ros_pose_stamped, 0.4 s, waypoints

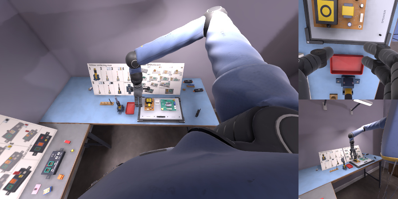R 584 -136 903, -3 1 -100, -92 39 3, 56, tips 0 -40 177, 15 38 178, -15 38 178. Base. Head -22 54. Camera 118 -35 1573, 54 -22 -81, -38 -93 0
pose: {position: {x: 0.5844, y: -0.1361, z: 0.9034}, orientation: {x: 0.552, y: -0.834, z: -0.010, w: 0.008}}
gripper: {position: 0.0561}
thumb: {thumb_x: 0.0000, thumb_y: -0.0401, thumb_z: 0.1766}
index: {index_x: 0.0152, index_y: 0.0385, index_z: 0.1780}
middle: {middle_x: -0.0152, middle_y: 0.0384, middle_z: 0.1781}
base: {forward: 0.0000, left: 0.0000, turn_left: 0.000}
head: {pan: -0.385, tilt: 0.944}

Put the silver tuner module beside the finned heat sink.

pose: {position: {x: 0.5872, y: -0.1349, z: 0.9017}, orientation: {x: 0.552, y: -0.834, z: -0.010, w: 0.010}}
gripper: {position: 0.0563}
thumb: {thumb_x: 0.0000, thumb_y: -0.0402, thumb_z: 0.1766}
index: {index_x: 0.0152, index_y: 0.0386, index_z: 0.1779}
middle: {middle_x: -0.0152, middle_y: 0.0386, middle_z: 0.1780}
base: {forward: 0.0722, left: 0.0183, turn_left: 0.000}
